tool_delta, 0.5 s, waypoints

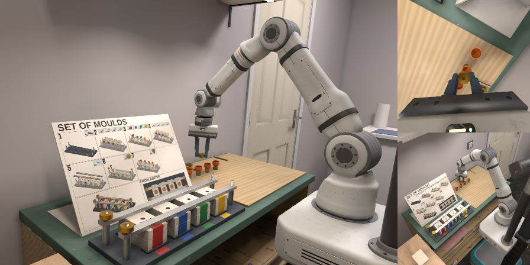R 30 305 1159, -1 100 0, -99 -1 16, 27. Base. Camera 1286, 1 18 98, 100 -6 0

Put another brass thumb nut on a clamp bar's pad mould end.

R648452471500501424494 B500500500
